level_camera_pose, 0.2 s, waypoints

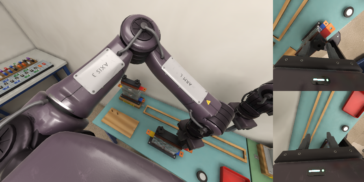R 448 515 205, 0 100 0, 2 0 -100, 52. L 221 544 136, 0 100 0, 20 0 -98, 52. Base. Camera 779, 0 77 64, 100 0 0
R612629301500600500502500400052 L555636284500600500520500402052 B500500500

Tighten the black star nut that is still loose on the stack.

L555636284500600500558500419052
